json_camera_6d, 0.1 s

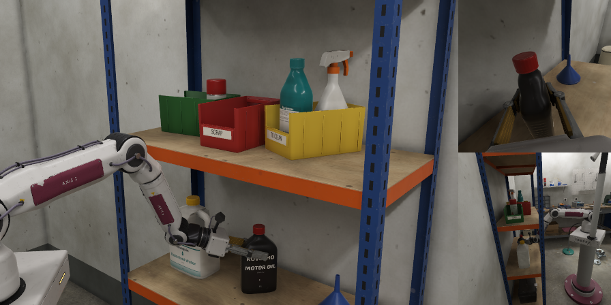R 98 318 1470, 94 27 22, 15 24 -96, 55. Camera 814, -1 -97 -25
{"arm": {"position": [0.098, 0.318, 1.470], "rotation": [0.312, -0.931, -0.188, 0.151, 0.244, -0.958], "gripper": 0.055}}

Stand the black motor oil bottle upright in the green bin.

{"arm": {"position": [0.098, 0.314, 1.469], "rotation": [0.312, -0.931, -0.189, 0.151, 0.245, -0.958], "gripper": 0.045}}
